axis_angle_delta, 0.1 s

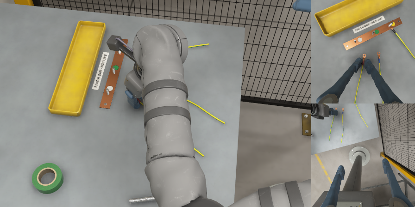R 327 -94 294, 0 0 -100, 17 -99 0, 124. L 595 106 16, 29 -11 -95, -36 -93 0, 12. Camera 323 575 807, 24 -50 -83, -91 -41 -2

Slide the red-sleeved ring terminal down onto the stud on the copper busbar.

right position: 0.0 0.0 0.0
left position: 0.0 0.0 -0.3; gripper: 0.6
